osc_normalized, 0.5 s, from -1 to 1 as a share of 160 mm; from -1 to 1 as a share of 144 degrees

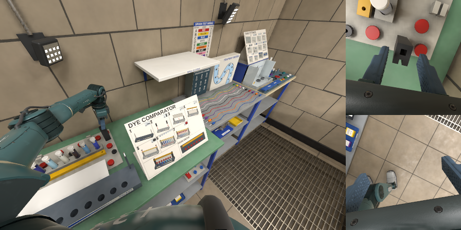R 201 -368 864, 33 1 -94, -2 -100 -1, 110. L 504 549 930, -17 13 -98, 60 80 1, 44. Base. Head 15 40. Camera 112 22 1439, 74 20 -64, 26 -97 0

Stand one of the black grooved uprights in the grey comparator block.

[0.000, 0.000, 0.000, 0.000, 0.000, 0.000, -1.00, 0.004, 0.000, -0.152, 0.000, 0.000, 0.003, 0.20, 0.000, 0.000, 0.000, 0.000, 0.000]
